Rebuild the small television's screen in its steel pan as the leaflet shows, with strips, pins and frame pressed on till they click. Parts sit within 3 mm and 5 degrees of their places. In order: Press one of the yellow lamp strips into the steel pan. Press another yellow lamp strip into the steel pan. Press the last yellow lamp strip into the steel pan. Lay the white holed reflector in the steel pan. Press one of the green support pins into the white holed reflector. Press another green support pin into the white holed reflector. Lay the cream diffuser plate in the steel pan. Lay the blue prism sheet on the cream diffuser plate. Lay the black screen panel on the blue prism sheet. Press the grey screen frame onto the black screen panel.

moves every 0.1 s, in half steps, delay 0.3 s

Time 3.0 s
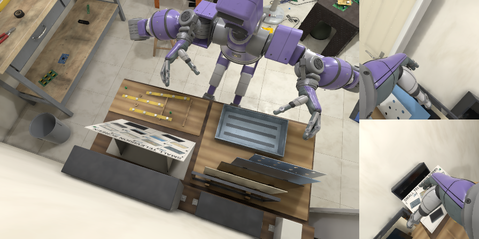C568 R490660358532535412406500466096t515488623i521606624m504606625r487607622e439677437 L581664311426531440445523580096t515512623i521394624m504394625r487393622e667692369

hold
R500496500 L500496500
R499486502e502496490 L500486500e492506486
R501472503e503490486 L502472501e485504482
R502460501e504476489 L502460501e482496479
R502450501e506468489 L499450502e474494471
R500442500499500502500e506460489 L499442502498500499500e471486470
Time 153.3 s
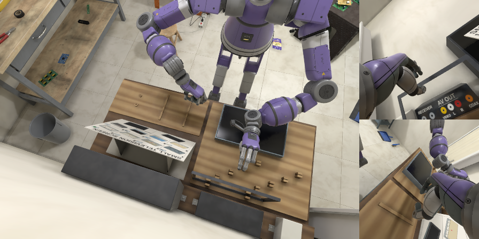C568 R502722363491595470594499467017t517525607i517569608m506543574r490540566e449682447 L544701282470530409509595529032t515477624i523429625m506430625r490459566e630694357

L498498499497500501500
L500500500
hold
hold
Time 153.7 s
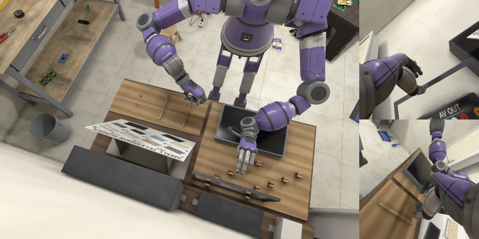C568 R502722362491595470594499467017t517525607i517569608m506543574r490540566e449682447 L542699279469518406505598517032t515477624i523429625m506430625r490459566e624695356

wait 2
L497502490
L492504480
L485504467501498498500
L481506459
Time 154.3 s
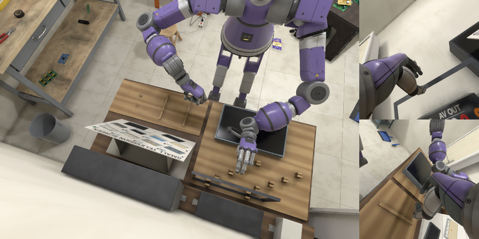C568 R502722363491595470594499467017t517525607i517569608m506543574r490540566e449682447 L542699279469517406505599516032t515477624i523429625m506430625r490459566e623695356

L485506460
L488506468
L494506476
L494504483
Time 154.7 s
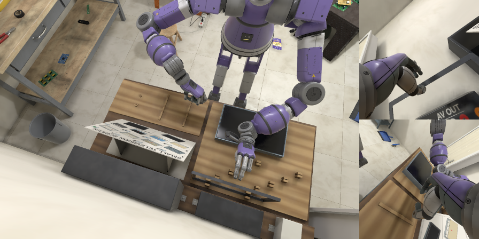C568 R502722363491595470594499467017t517525607i517569608m506543574r490540566e449682447 L539700272470518406506598517032t515477624i523429625m506430625r490459566e618694355

L497502490
L497500497
hold
Lt500496500i500505500m500504500
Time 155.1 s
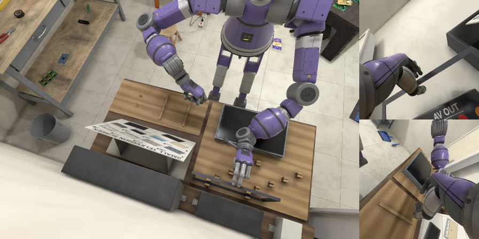C568 R502722363491595470594499467017t517525607i517569608m506543574r490540566e449682447 L537701267470518406506598517032t515477624i523429625m506430625r490459566e612693355

hold
Li500505500m500504500
Lt500497500i500505500m500504500
Lt500497500i500505500m500504500
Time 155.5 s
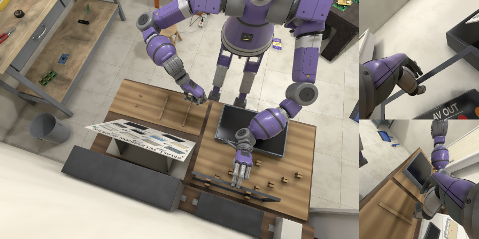C568 R502722363491595470594499467017t517525607i517569608m506543574r490540566e449682447 L537701266470518406506598517028t515475624i523432625m506432625r490459566e612693355

Lt500497500i500505500m500504500
Lt500497500i500505500m500504500
Lt500497500i500500499m500504500
Lt500497500i500500499m500502500
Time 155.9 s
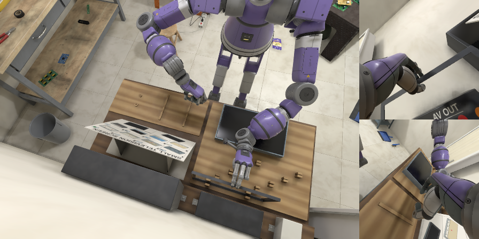C568 R502722363491595470594499467017t517525607i517569608m506543574r490540566e449682447 L537701266470518406506598517018t515471624i524438626m506437625r490459566e612693355

Lt500496500m500499500
hold
Lt500496499i500502500m500504499
Lt501487495i499508497m499510496r500500498
Lt502477491i498513496m499514494r500500497
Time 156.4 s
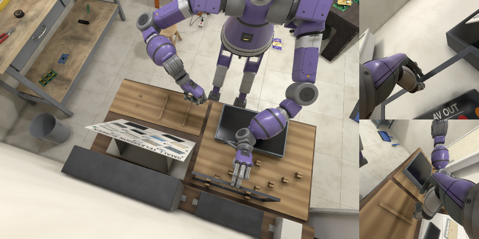C568 R502722363491595470594499467017t517525607i517569608m506543574r490540566e449682447 L537701266470518406506598517014t516467624i524438625m507438626r490459566e612693355

Lt502475489i498513495m499514493
Lm499514494r500500497
Lr500500497
Lt503475490
Lr500500497
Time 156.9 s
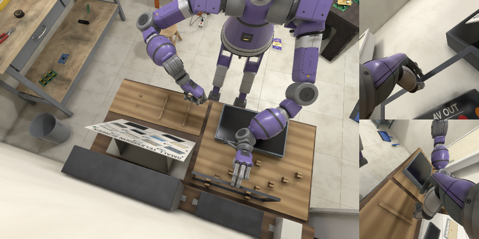C568 R502722363491595470594499467017t517525607i517569608m506543574r490540566e449682447 L537701266470517406506598517010t515465624i524440625m506440625r490459563e612693355

hold
L501498498
L501492498r500499498
L500482500
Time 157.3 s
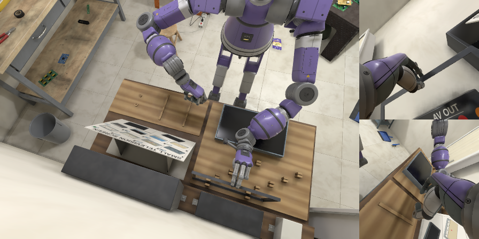C568 R502722363491595470594499467017t517525607i517569608m506543574r490540566e449682447 L537701266470517406506598516010t515466624i524440625m506440625r490459559e612693355

L500470500
L502462501502500501500r500499498e519482490
L502454501506500500500
L504458501514500497500
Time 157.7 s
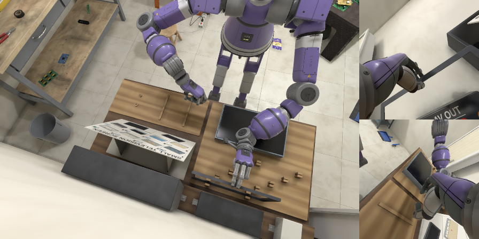C568 R502722362491595470594499467017t517525607i517569608m506543574r490540566e449682447 L537698266470517406506598517010t516466624i524440625m506441625r490458557e613692354

L506474502524500492500
L508492503529500490500
L508494503534500489500
L511496506536500490500
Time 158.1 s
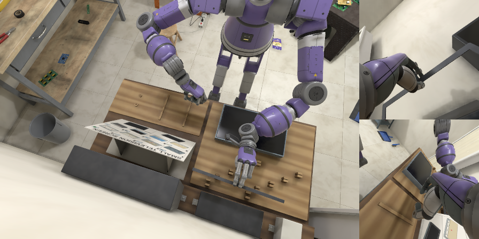C568 R502722362491595470594499467017t517525607i517569608m506543574r490540566e449682447 L538691267471528408508596526010t516466624i524440625m506441625r490458556e619688352

L511498510536500488500e530466488
L515506518536500488500e529464490
L520508527536500490500e531468492
L524516539538500489500e536472496
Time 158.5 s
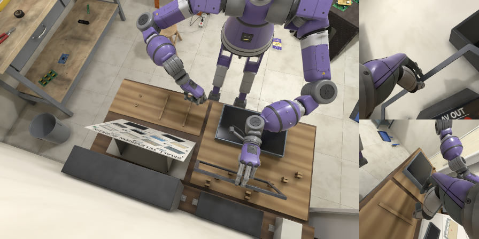C568 R502722363491595470594499467017t517525607i517569608m506543574r490540566e449682447 L540691268474552418516586549010t516466624i524440624m506441625r490458556e625684350

L529526549538500489500e537476499
L529524553538500489500e536476500
L533528555538500489500t502474489m500512494r500499500e533476504
L531530554538500489500e528480504
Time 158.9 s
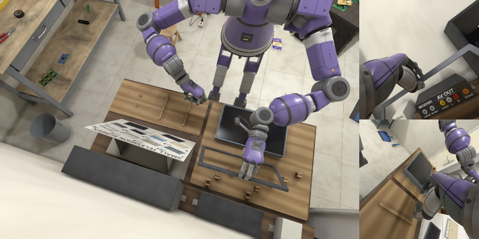C568 R502722363491595470594499467017t517525607i517569608m506543574r490540566e449682447 L545695276479573434522569569010t516466624i524440624m506441625r490458556e632678349

L532536552536500488500e524484505
L529544553536500488500e522492504
L527546553534500489500e519494505
L529550553533500491500e519498507
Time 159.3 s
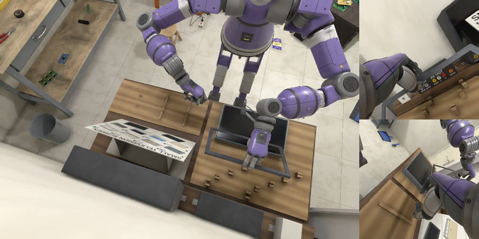C568 R502722363491595470594499467017t517525607i517569608m506543574r490540566e450682447 L552702289486589456527546585010t516466624i524440624m506441625r490457556e639674350

L529552553533500491500e518500509
L527554553533500491500e514502507
L526550550531500490500
L524546545527500491500
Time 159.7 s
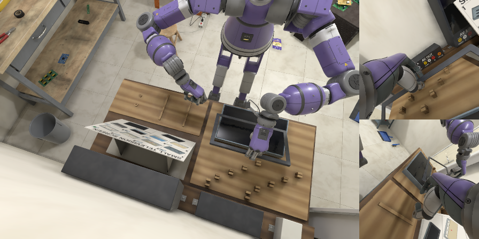C568 R502722362491595470594499467017t517525607i517569608m506543574r490540566e449682447 L557711299492597475529526592010t516466624i524440624m506441625r490457556e642673351

L520538537522500491500
L514528526517500494500
L509518516512500496500
L505508508
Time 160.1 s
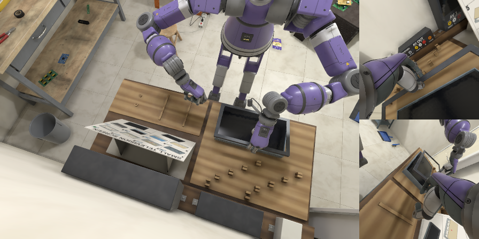C568 R502722363491595470594499467017t517525607i517569608m506543574r490540566e449682447 L563722310499600496530504595010t516466624i524440624m506441625r490457556e645674353

hold
L499500502502500501500
L500500500
hold
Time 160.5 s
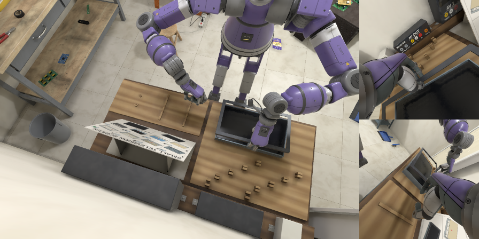C568 R502722362491595470594499467017t517525607i517569608m506543574r490540566e449682447 L565725314501600503530497595010t516466624i524440624m506441625r490457556e646675354

hold
hold
hold
L500504500
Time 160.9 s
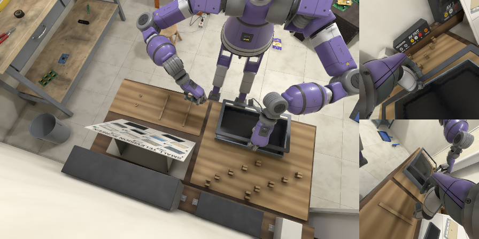C568 R502722362491595470594499467017t517525607i517569608m506543574r490540566e449682447 L565725314501600504530496595010t516466624i524440624m506441625r490457556e646675354

L499510497501500498500
L499518497501502496500
L499524497501504496500
L501528496501504496500
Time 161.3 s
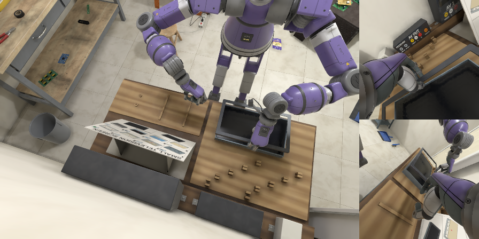C568 R502722363491595470594499467017t517525607i517569608m506543574r490540566e449682447 L565726314501600504530496595010t516466624i524440624m506441625r490457556e646675354

L501528496500502496500
L501524498499502497500
L500518500
L499514497497500501500
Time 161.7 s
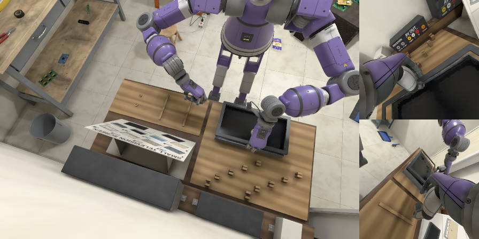C568 R502722363491595470594499467017t517525607i517569608m506543574r490540566e449682447 L565731313504600504532495595010t516466624i524440624m506441625r490457556e645677354

L498512495
L498510495503500499500
L499508497505500498500
L499508497505500498500
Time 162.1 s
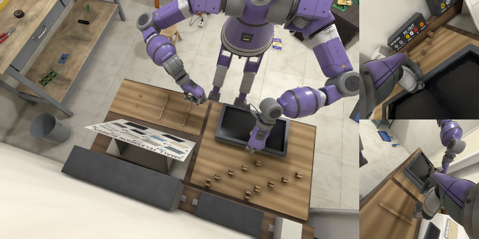C568 R502722363491595470594499467017t517525607i517569608m506543574r490540566e449682447 L565735312504600503533496594010t516466624i524440624m506441625r490457556e644679354

L499510497504500500500
L501508498504500500500
L501506498504500500500
hold
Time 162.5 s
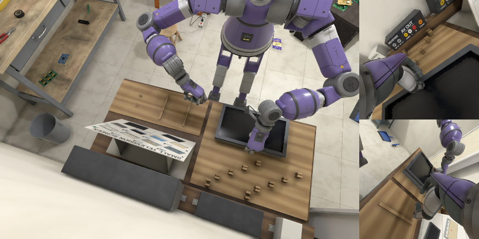C568 R502722363491595470594499467017t517525607i517569608m506543574r490540566e449682447 L565737312506600506533492594010t516466624i524440624m506441625r490457556e643679354

hold
hold
hold
hold
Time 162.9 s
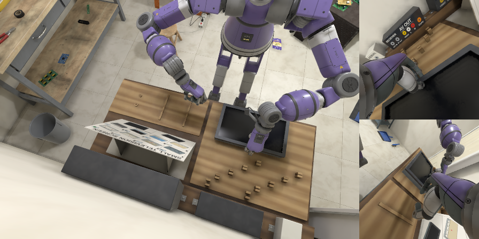C568 R502722363491595470594499467017t517525607i517569608m506543574r490540566e449682447 L565738312506600508533490594010t516466624i524440624m506441625r490457556e642680354

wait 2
R511502500t500495500i499505500 Lt501486495i499506498m500506497
R523502500t499489502i498511502 Lt500501500i500501500m500501500
R544506501503500499500 Li500499500m500499500
R563508502t499494502i499506502 L500498500t500501500i500498500m500499500
R582510503503498499500 L500492500t500501500i500498500m500498500
R592512504504498501500 L503486499t500502500i500497500m500497500e502486494
R599512504504498501500 L513476499503500499500t500506500i500495500m500494500r500502504
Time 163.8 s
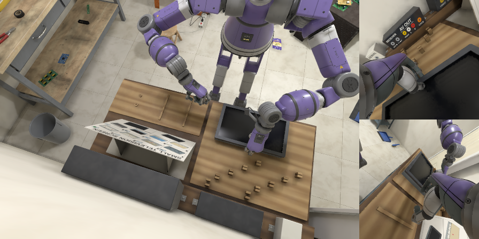C568 R508723363491595471594499467032t516515609i515580610m506543574r490540566e452686443 L565738312506600508533490594014t516468624i524439625m507439626r490457556e642680354

R601512503503498499500 L530468498507498498500t500505500i500496500r500503506
R599512502503498499500 L561472497511496500500r500503507
R602516501504498500500 L582484496515496499500r500501506
R601520499 L575494498513496499500r500500504
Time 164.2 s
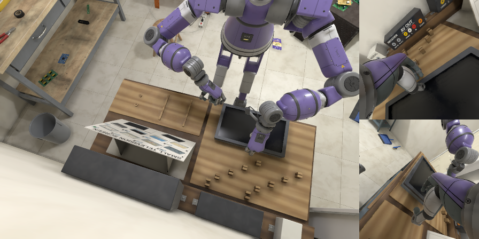C568 R525725363491596473595500468033t516514609i515581610m506543574r490540566e458694435 L566735312506599509533490594019t515471624i524436625m507436625r490457556e643677353

R594526494 L548496496509498499500
R577532488 L520498499r500500501
R565534486 Lr500500501
R545526487 L500500500
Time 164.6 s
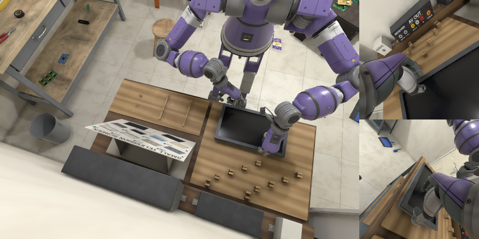C568 R546728363492597475595500469033t516514609i515581610m506543574r490540566e471704423 L580731311506598517530481594025t515474624i524433625m507433626r490460565e653673357

R529516491
R512508496
hold
hold
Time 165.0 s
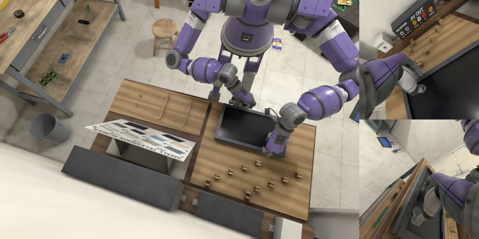C568 R560735361492597476595500469033t516514609i515581610m506543574r490540566e482710417 L582730311507598519530480593025t515474624i524433625m507433626r490460566e655672358

hold
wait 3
R500506500502498501500 L500508500502500501500
R500512500 L501516498
R500514500 L501520498
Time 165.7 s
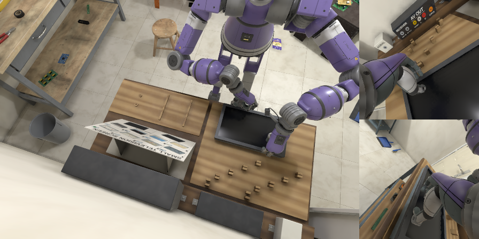C568 R562736360492597475595500469033t516514609i515581610m506543574r490540566e484710417 L583730311507598519530480593025t515474624i524433625m507433626r490460566e655672358

R499514502 L501516498
R499514502 L500514500
R500512500 L500510500
R498510499 L500510500
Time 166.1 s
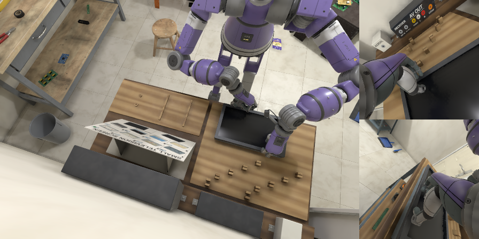C568 R562738360492597476595501470033t516514609i515581610m506543574r490540566e484711417 L583734311506598520530479593026t515474624i524433625m507433626r490460566e654673358

R498512499500500500500 L502512501i499499501
R498516499 L501516503
R498518499 L503518503i500497501
R498518499t500499501 L503518503m499497501
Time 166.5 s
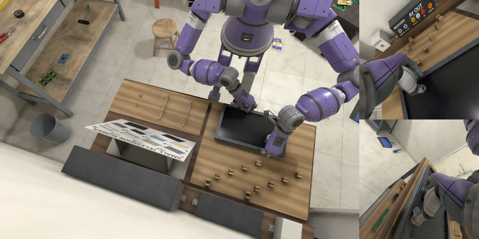C568 R562739360493597475595499470033t515514609i515580610m506543574r490540566e484711418 L582735311506598519530480593024t515474624i524435624m507434625r490460566e654674358

Li501495502
Ri500500502
Li501494502m500496501
Rt500499502 L505514504i501493502
R498506499 L503504503i501492502
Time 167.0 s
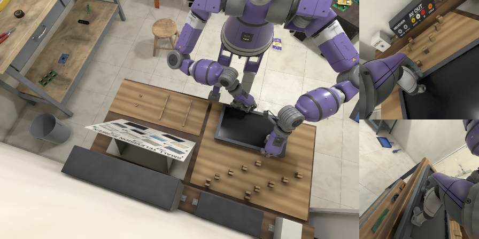C568 R562740360493597475595499470033t515514608i515580609m506543574r490540566e483711419 L582735310505598518530481594024t515474624i523436625m506434625r490460566e654674358

R497492501t499496505i499503505 L503488503t500503500i501489501m501493501
R494464500t499493508i499506509 L503456499500502500500t500509501i501482501m501488501e508474496
R484436496i500507508 L506424496493504502500t500514500i500479499m500487500
R455434496496504500500t501499502i501502502 L516420497483508505500t500514500i500489499m500489499
R421452494494506500500i501498498 L528436500474514507500i500498499
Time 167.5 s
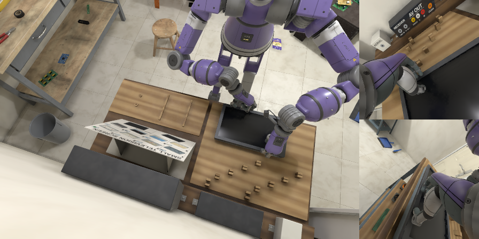C568 R561737360492597476595500470038t514510614i514584615m506543574r490540566e483711417 L583732311506598519530480593037t515477624i524425626m506426626r490460566e655672358

R400462493494506500500 L535440498467516509500m500498500
R398468492494506500500 L534446500467516509500t500501500
R396470492494508500500 L535446498467518509500
R398472492494508500500 L535450498467518509500
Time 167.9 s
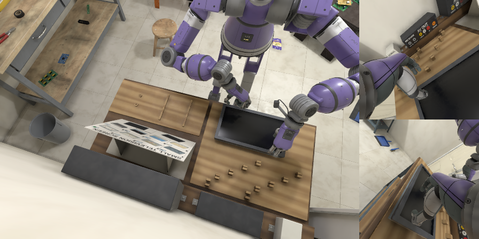C568 R550726359492596473594499467040t515509616i515585617m506543574r490540566e476706418 L586718310503600505537495593060t515490624i524414625m506416625r490460566e661667361

R398470492494508500500 L533452497469516510500
R400472493494506500500 L530458498473512509500
R407474491496506500500 L522470499481510506500
R420478492496506500500 L513482500489506502500
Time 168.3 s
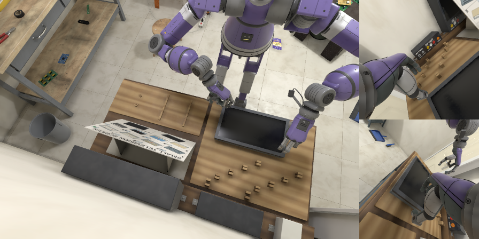C568 R525718357491594468592496462040t515509616i515584616m506543574r490540566e459694432 L594705308494597477549523584060t515491624i524415625m506416625r490460566e676660375

R440484495496504500500
R463490497 L501500498497500501500
R484496498 L501502498
R496500499500502500500 L502502501500500500500
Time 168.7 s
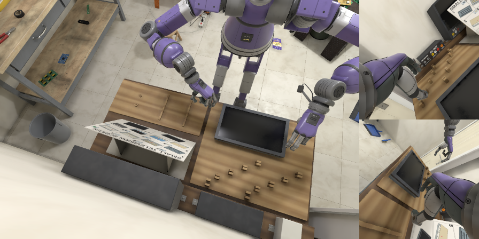C568 R509714356489593465591495459040t515509616i515584616m506543574r490540566e452686441 L597700308490594468552532579060t515491624i524415625m506416625r490460566e680657380

hold
L500500500
hold
R500500500
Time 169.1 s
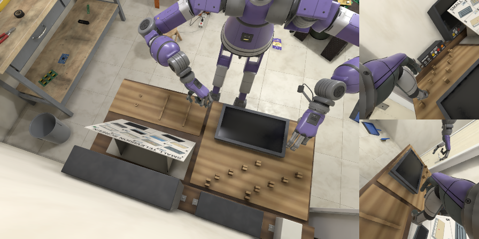C568 R506713356489593465590495458040t515509616i515584616m506543574r490540566e451684442 L597701308490594468552533579060t515491624i524415625m506416625r490460566e680657381

hold
hold
hold
hold
